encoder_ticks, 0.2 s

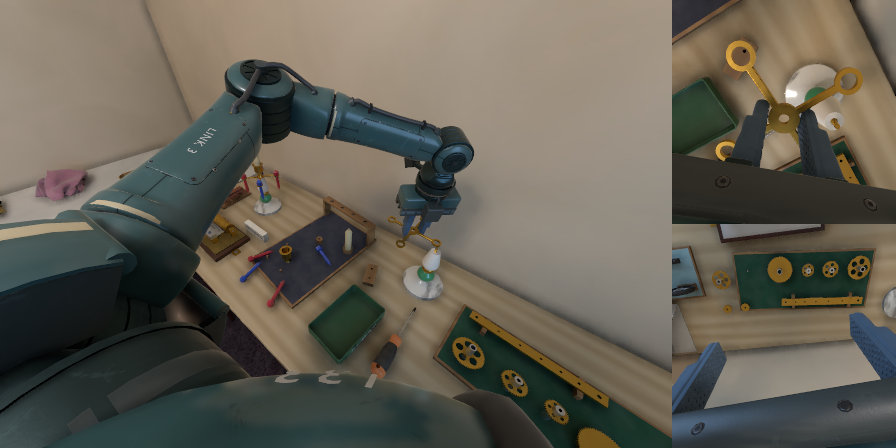R joints -12 129 36 103 -48 98 -147, 363 -314 458, 0 0 -100, 0 100 0, 110. L joints 105 20 -113 84 99 -76 -84, 529 100 207, 11 9 -99, 58 -82 -1, 27. Torso joints 442. Base. Head 32 42. Camera 100 45 576, 63 40 -67, 54 -84 0
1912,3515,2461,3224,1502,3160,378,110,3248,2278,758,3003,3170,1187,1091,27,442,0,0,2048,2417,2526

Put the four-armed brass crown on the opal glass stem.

1913,3515,2461,3224,1502,3160,378,110,3213,2199,774,2949,3161,1190,1130,0,442,0,0,2048,2416,2526
